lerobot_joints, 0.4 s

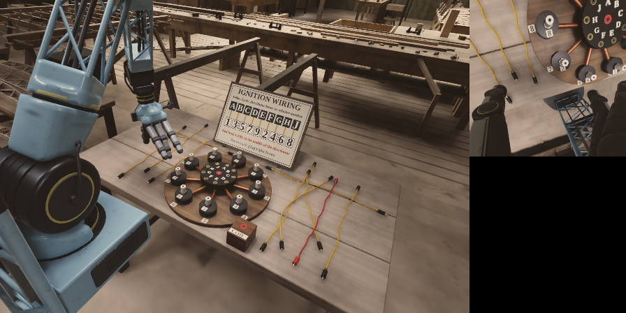R joints -3 33 27 121 145 -41 -13, 549 199 1039, -3 -16 -99, -35 -92 15, 152, tips 0 -93 176, 30 125 157, 0 90 178, -30 125 157. Torso joints 642. Base. Camera -124 -454 1621, 75 35 -56, 46 -88 6
{"j1.pos": -3.4, "j2.pos": 33.0, "j3.pos": 27.3, "j4.pos": 120.6, "j5.pos": 145.3, "j6.pos": -40.6, "j7.pos": -13.2, "grip.pos": 100, "thumb_x.pos": 0.0, "thumb_y.pos": -92.6, "thumb_z.pos": 175.9, "index_x.pos": 30.3, "index_y.pos": 124.8, "index_z.pos": 156.9, "middle_x.pos": 0.0, "middle_y.pos": 90.2, "middle_z.pos": 178.2, "ring_x.pos": -30.3, "ring_y.pos": 124.8, "ring_z.pos": 156.9, "t1.pos": 642.3, "forward.pos": 0.0, "left.pos": 0.0, "turn_left.pos": 0.0}

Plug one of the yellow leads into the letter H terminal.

{"j1.pos": -5.2, "j2.pos": 33.3, "j3.pos": 27.4, "j4.pos": 120.1, "j5.pos": 147.9, "j6.pos": -41.0, "j7.pos": -10.1, "grip.pos": 100, "thumb_x.pos": 0.0, "thumb_y.pos": -92.3, "thumb_z.pos": 176.1, "index_x.pos": 30.3, "index_y.pos": 125.1, "index_z.pos": 157.0, "middle_x.pos": 0.0, "middle_y.pos": 90.1, "middle_z.pos": 178.2, "ring_x.pos": -30.3, "ring_y.pos": 125.1, "ring_z.pos": 157.0, "t1.pos": 642.9, "forward.pos": -0.2, "left.pos": 0.0, "turn_left.pos": 0.0}
